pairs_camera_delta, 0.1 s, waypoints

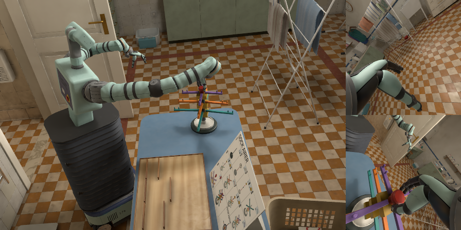R 158 -150 1777, 11 77 62, -38 -55 75, 40, tips 13 13 105, 20 65 106, 5 66 106. L -237 -357 2305, 10 78 61, -85 39 -36, 81, tips 13 10 103, 18 -89 104, 3 -90 105. Base. Camera 1256, -10 -78 -61

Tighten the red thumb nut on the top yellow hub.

R: position x=-1 y=+4 z=+4 rotation rx=-1.2 ry=-3.3 rz=-1.9 grip=-1 thumb thumb_x=+0 thumb_y=+2 thumb_z=+0 index index_x=+0 index_y=-2 index_z=+0 middle middle_x=+0 middle_y=-2 middle_z=+0 | L: position x=-1 y=+0 z=+0 rotation rx=-0.1 ry=+0.1 rz=+0.0 | base forward=+0 left=+0 turn_left=+0.0
